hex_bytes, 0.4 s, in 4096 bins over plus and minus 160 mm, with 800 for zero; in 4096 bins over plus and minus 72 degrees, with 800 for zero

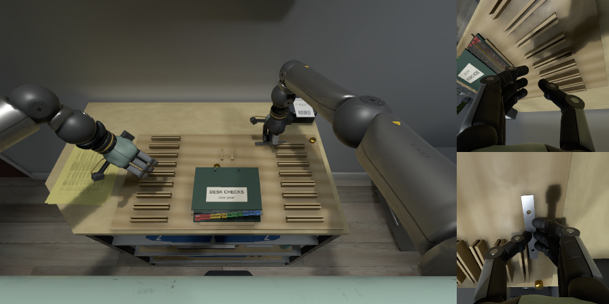R 175 693 539, 0 100 0, -5 0 100, 1, tips 0 -11 143, 23 8 145, 0 8 145, -23 8 145. L -257 576 350, 34 93 14, -75 18 64, 17, tips 0 18 145, 23 -16 146, 0 -16 147, -23 -16 146. Base. Head 0 55. Camera 723, 0 82 57, 100 0 0

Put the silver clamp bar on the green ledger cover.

84380671C7E2805765FFF8008008008008008008008008008008008007FF7FD7FF800800800DD9800800800800800800800800800800800800800800800800800
